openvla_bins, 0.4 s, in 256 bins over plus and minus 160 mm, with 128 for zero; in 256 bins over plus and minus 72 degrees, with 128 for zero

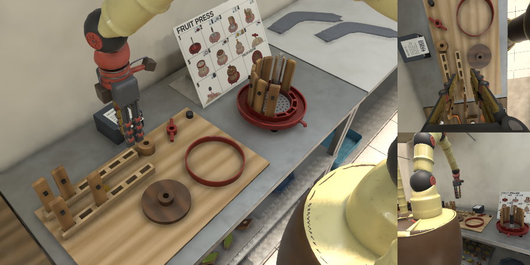R -171 -2 873, 1 69 73, 64 56 -53, 36. Base. Camera 884, 1 -69 -72

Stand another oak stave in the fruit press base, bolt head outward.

66 171 113 127 122 121 70 128 128 128
